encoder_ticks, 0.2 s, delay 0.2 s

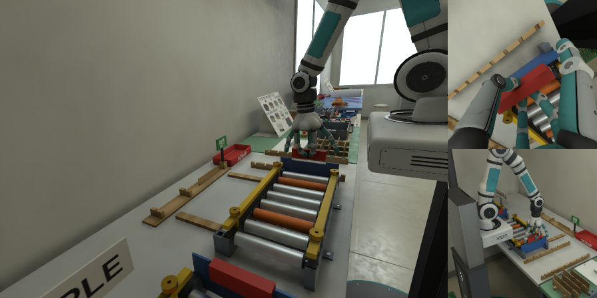R joints 13 9 144 -2 32 -102, 338 -70 131, -10 0 -99, -1 100 0, 19, tips 0 -18 147, 89 -29 145, 10 14 146, -10 14 146, -89 -29 145. Torso joints 717. Base. Camera 191 740 421, 51 -80 -31, -85 -51 -8
2198,2156,3686,2023,2417,892,19,0,-18,147,89,-29,145,10,14,146,-10,14,146,-89,-29,145,717,0,0,2048

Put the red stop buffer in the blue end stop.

2183,2156,3715,1981,2350,958,5,0,1,136,89,-29,146,7,-2,138,-9,1,140,-89,-30,145,717,0,0,2048
